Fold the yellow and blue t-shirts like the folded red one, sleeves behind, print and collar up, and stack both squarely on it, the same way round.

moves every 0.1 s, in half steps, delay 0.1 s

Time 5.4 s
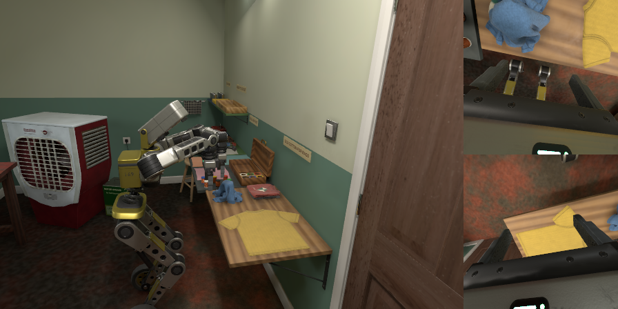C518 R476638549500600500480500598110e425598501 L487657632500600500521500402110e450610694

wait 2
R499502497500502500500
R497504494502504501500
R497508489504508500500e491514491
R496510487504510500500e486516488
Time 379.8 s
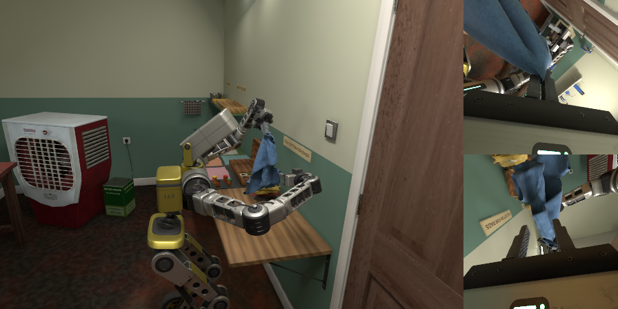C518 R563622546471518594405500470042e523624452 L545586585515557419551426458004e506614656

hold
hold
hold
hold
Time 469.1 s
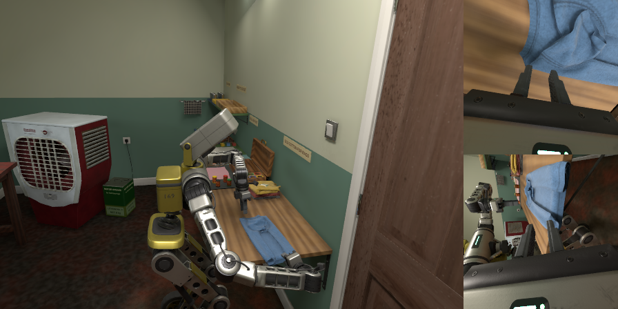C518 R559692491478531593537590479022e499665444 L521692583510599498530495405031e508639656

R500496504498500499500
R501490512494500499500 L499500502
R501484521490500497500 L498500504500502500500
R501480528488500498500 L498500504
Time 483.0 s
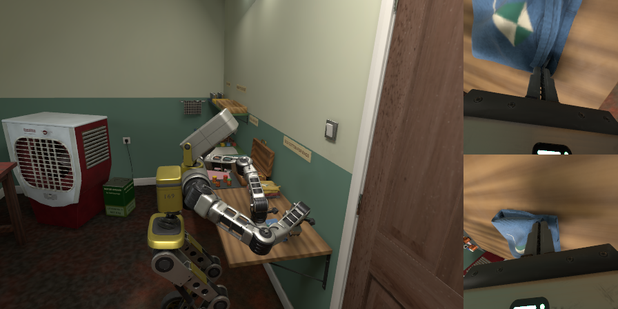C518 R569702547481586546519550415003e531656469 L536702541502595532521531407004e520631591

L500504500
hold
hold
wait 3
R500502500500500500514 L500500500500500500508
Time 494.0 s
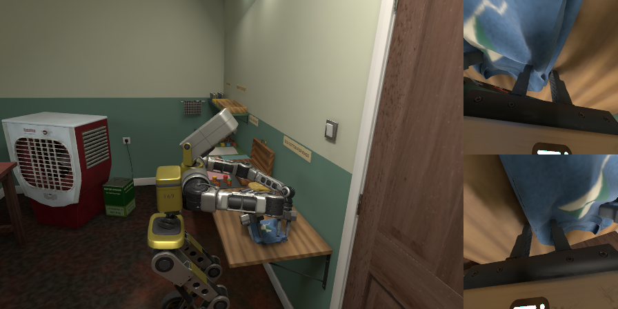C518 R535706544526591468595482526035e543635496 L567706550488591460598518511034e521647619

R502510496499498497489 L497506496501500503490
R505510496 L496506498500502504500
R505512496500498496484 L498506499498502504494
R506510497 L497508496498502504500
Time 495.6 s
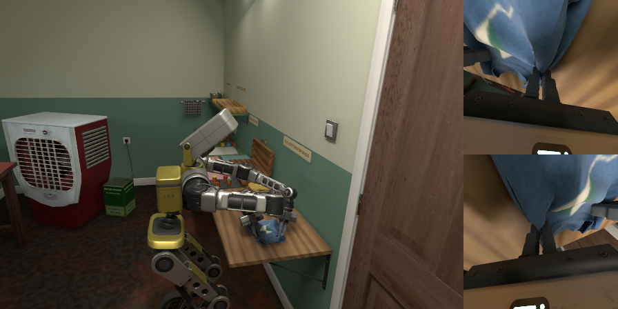C518 R537706544536589471592472528007e544634496 L565706549478588459596527507007e521648615

L498510499500500500500
R503510499499500502500
hold
hold
hold
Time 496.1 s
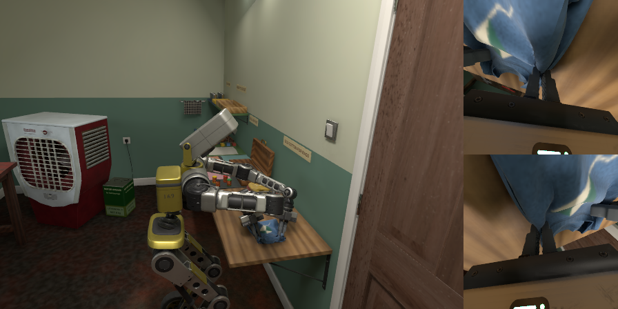C518 R538706544536589471592472528007e544634496 L565706549478588459596527507007e521648616

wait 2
R501506498 L499506502
R501500498499498502500 L499500502
R502490501 L498490504
R499478502 L499480506500498500500
R498468504500498500500 L501470507
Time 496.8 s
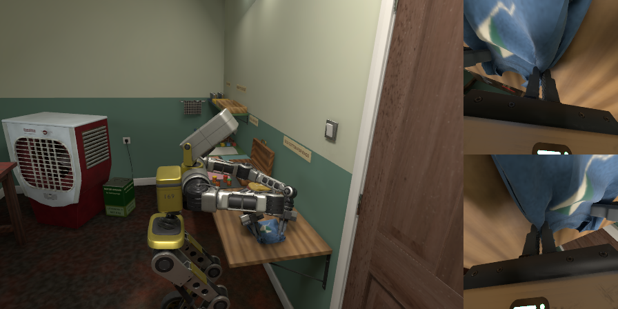C518 R538704544536589471592473529006e544633496 L565704549478588459596527507007e521647617

R498464504 L501462507500498500500
R498462504500498500500 L501460507500498500500
R497462505e499466502 L501462507500498500500
R498464504500498500500e497456505 L501466507500498500500
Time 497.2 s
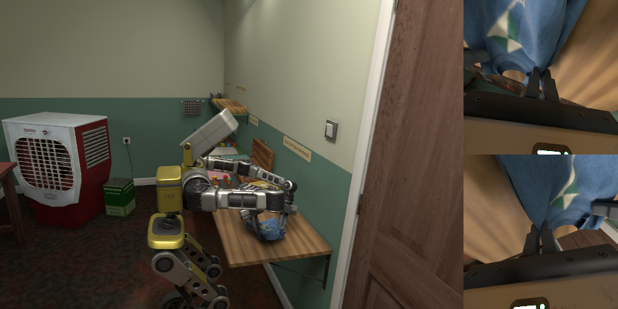C518 R537695545536589472591473531006e543627496 L565695551479589458596527509007e522642621

R498470504e497460505 L500470504
R498480504500498500500 L501478503500498500500
R499486502 L499486502
L499494502
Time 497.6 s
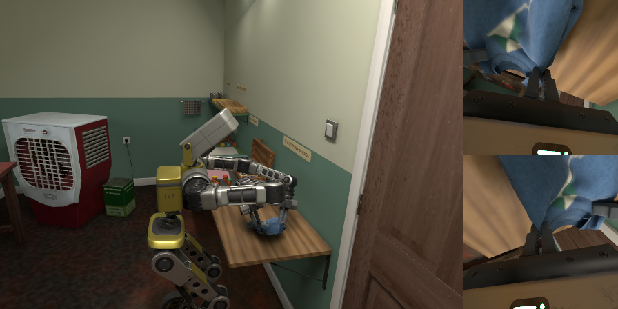C518 R537690545537589472591472532006e543622497 L565690552480589458596527510007e522640622

hold
hold
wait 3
R499488502500496500500 L500490504500496500500
R499474502500492500500 L500476509500494500500
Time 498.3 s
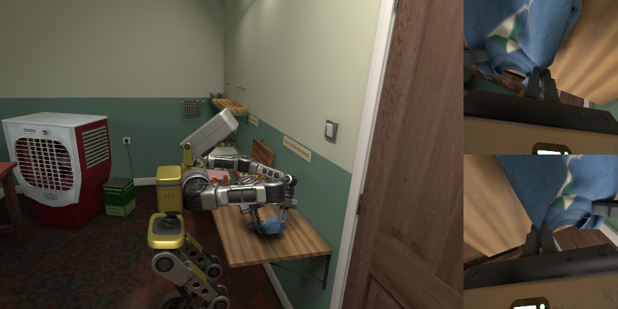C518 R537690545537589472591473532006e543621496 L565690552480588458596527511007e522639623

R500456504500490500500 L500458513500490500500
R501444507500486500500e488450492 L498446517500486500500
R499438506500482500500e482434491 L496440525500482500500
R499440506500478500500e482444486 L494440529499480502500
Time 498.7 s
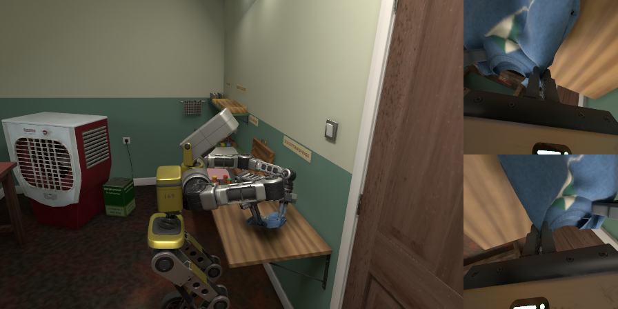C518 R537681546539589475588473539006e542615495 L565682555483589457595527518007e521636627

R501448507500474500500 L493448530499476502500
R503456506500474500500 L493456530502474501500
R505462507500474500500 L494460533500472500500
R505466507500472500500 L494464533500472500500
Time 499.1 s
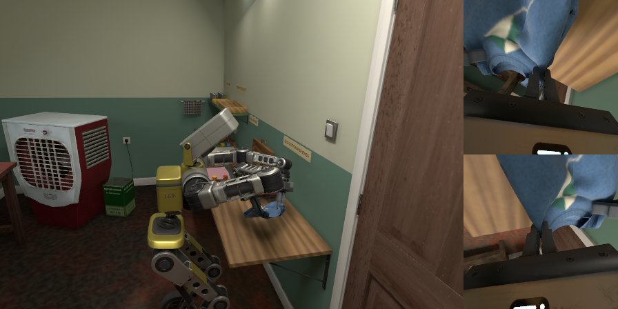C518 R537670548543589482580472554006e538606491 L563670561490589455590527534007e518630637

R507470508498472499500 L493468535500474500500
R507474508498474499500 L492472532500474500500
R509476509500474500500 L494476533500472500500
R509476509500474500500 L492478532500472500500
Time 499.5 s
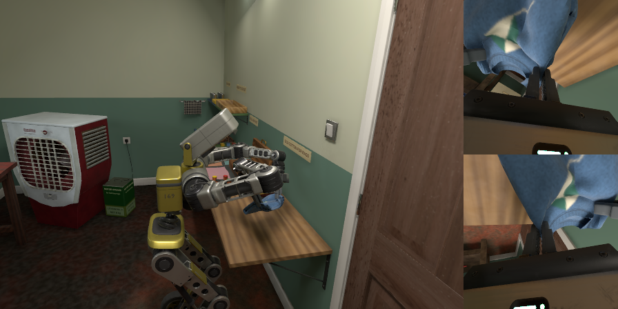C518 R538663549546588491567472569006e537603487 L562663568500588453582527551007e514626647

R511478510500472500500 L492478532500474500500
R514480512500472500500 L492480532502474501500
R516484513499474502500 L492482529501472503500
R516486513499474502500 L492484529500472500500
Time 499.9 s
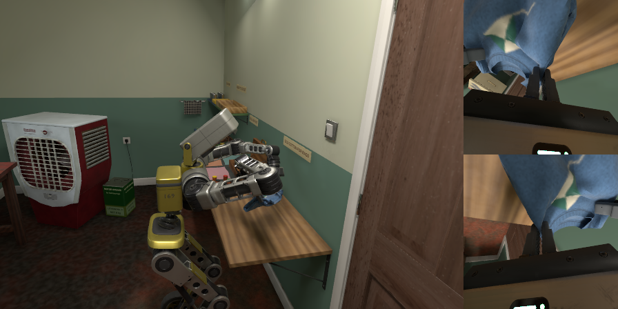C518 R541658552547588502549472583006e535604481 L560658576510589455568527569007e508622656

R515488515500472500500 L493488530500474500500
R515488515500472500500 L492490529500474500500
R517490515500474500500 L492490529500472500500
R517492515500474500500 L492490529500472500500
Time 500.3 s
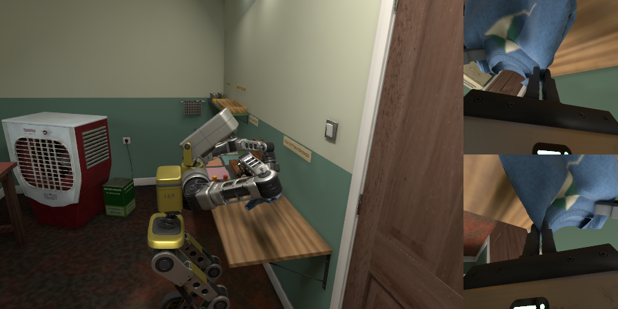C518 R544655555545589510534473590006e535605479 L558655581518588457554527579007e504620661

R517494515500474500500 L492492528500474500500
R519494516500474500500 L493492526502474501500
R519494516500476500500 L493496523502476501500
R515496515500480500500 L493498521500480500500
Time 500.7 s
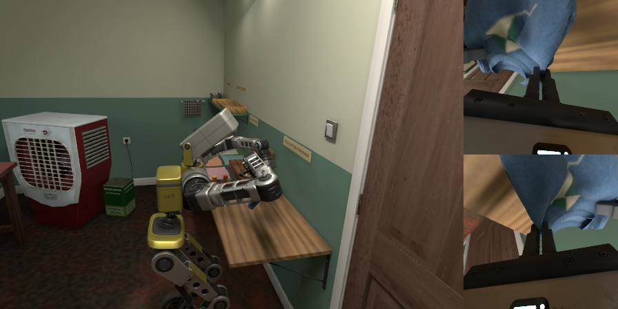C518 R549654559542589519514473595006e535608477 L556653588528588462535527590007e498618666

R511498510500484500500 L496498516500484500500
R507498508500490500500 L497498510500490500500
R504500502500494500500 L498500504502494501500
L499500502
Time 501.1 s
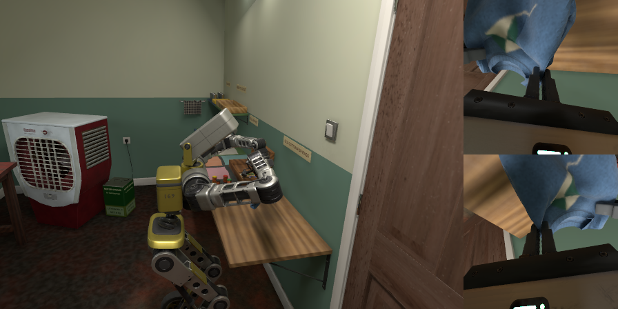C518 R551653561540589523504473596006e535609476 L556653591531588465526527593007e497617667

R500500500
hold
hold
hold
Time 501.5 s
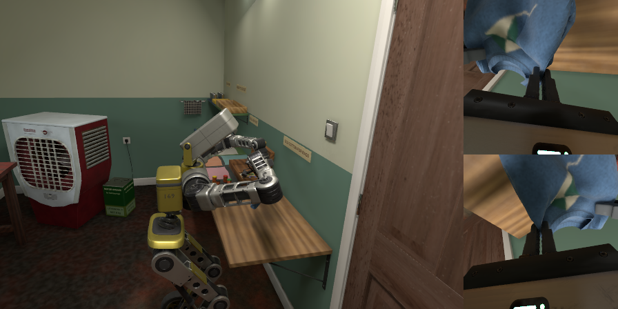C518 R551653561539589524503473596006e535609476 L555653591531589466525527593007e497617667

B500500504
B500500516
B500500533
R499500502 L500500504 B500500548
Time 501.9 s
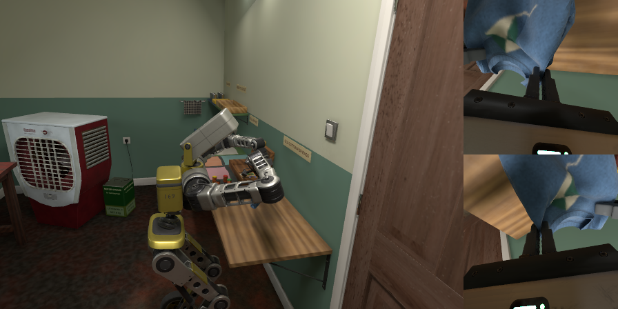C518 R551653564539589525500473596006e537609478 L554653594532589467522527594007e495617668

B500500559
R499500502 B500500566
B500500568
B500500564
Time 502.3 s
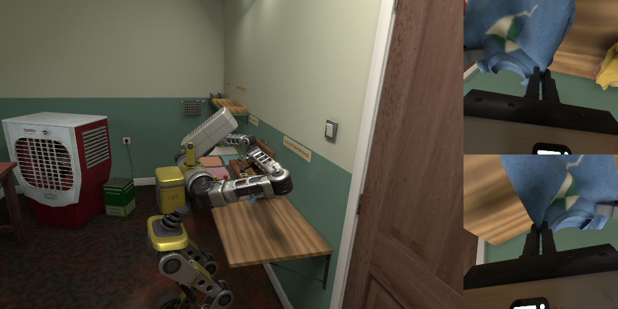C518 R547653583534589531483473595006e548609494 L545653613538589473505527596007e475617675

B500500555
B500500543
R501500498500500500490 B500500527
B500500511
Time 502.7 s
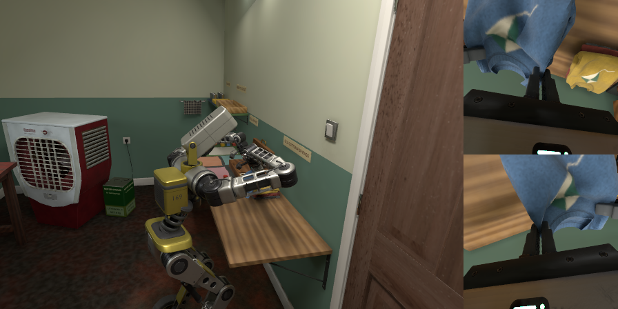C518 R541653599528589536468473591005e558609514 L535653629542589479490527596007e452617678

R502500496 L501500498
hold
hold
hold
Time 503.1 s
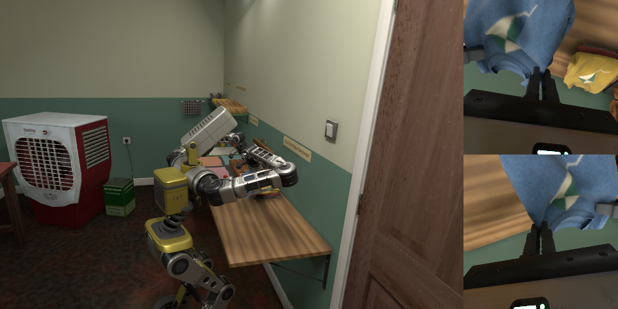C518 R542653599528589536468473591005e558609514 L535653628542589480490527596007e452617678

L500500500
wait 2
R503500506 L503500506
R507498513 L507498513
R511498522 L511498522
R515496528501500498500 L514496530503500499500
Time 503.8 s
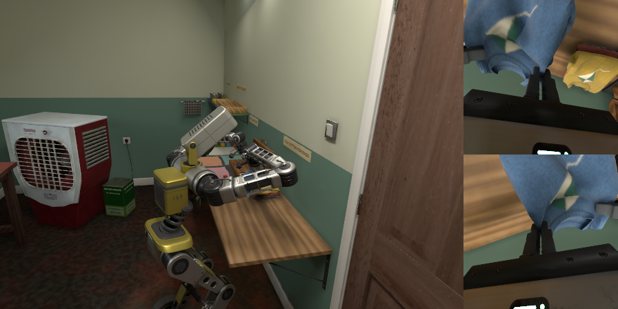C518 R542653600528589536468473591005e558609515 L536653630542589480490527596007e452617678

R517496536 L516496538503498499500
R519496541501500498500 L519496541504498497500
R518496543499498497500 L520498544
R516496544 L517498545
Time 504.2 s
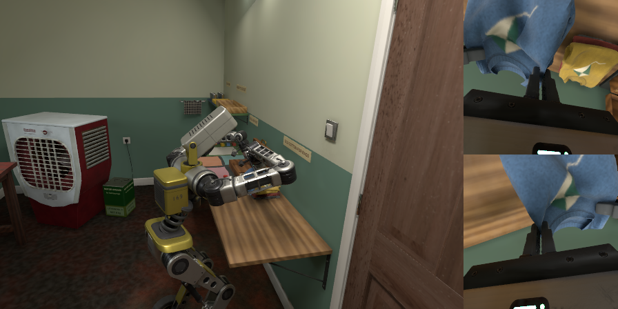C518 R546652609529589536468473591005e558609523 L540652638543589482489525596007e452618678

R516498544502500496500 L515498546503498499500
R514498543 L513498545504498497500
R511498544 L511498544504498497500
R508498545501500498500 L510500546
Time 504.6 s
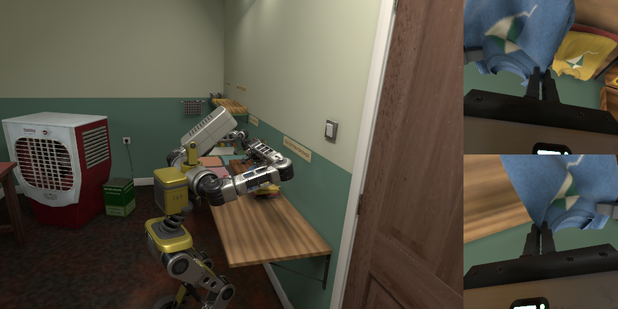C518 R549652617531588537468473591005e557609529 L543652647544588483489524597007e452619678

R508500545 L507500547503498499500
R506500546502498496500 L505500547503498499500
R505502547 L504500549504498497500
R502502548 L503502551
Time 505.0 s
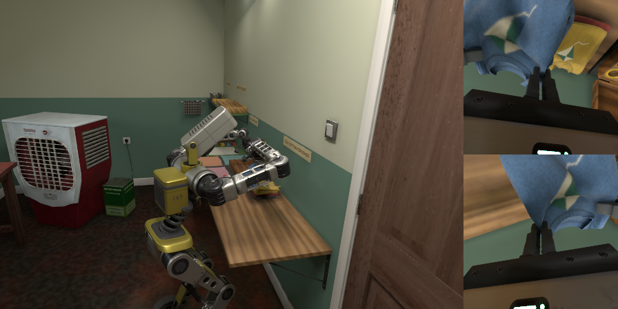C518 R551652628532587537467473591005e554609540 L544652658545588485488522597007e450620679

R502502548499500497500 L503502551503498499500
R502502548 L502504548504498500500
R500502547501500498500 L502504548505498498500
R501504546 L500504547
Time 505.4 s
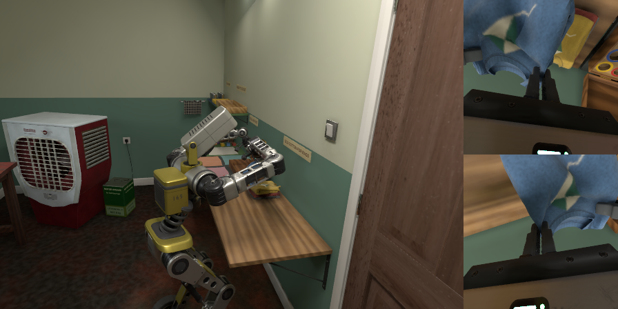C518 R552652639533587537467474591005e549610550 L545653669546588488488520597007e450621679

R502504544502498496500 L502504544503498499500
R502506544 L505508543503498499500
R504512545 L504514545505498498500
R505522543501500498500 L502522544505498498500
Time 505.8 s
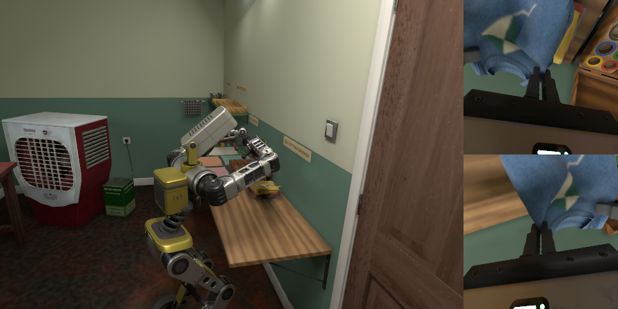C518 R552654649534586538466474590005e545612558 L545654678547588490487518597007e450623680

R506528537502500496500 L505530539505498498500
R509532530 L511534531505498498500
R519532519501500498500 L519532519
R528530510499500497500 L528528510503498499500
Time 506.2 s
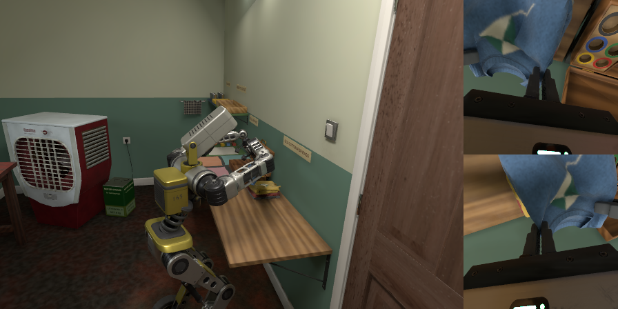C518 R554660656535586538466474590005e541616564 L547660686548588493486515598007e451625679

R537526506 L537526508504498497500
R539528507502500496500 L541526508504498497500
R537530506 L537530506
R534532504 L533534506
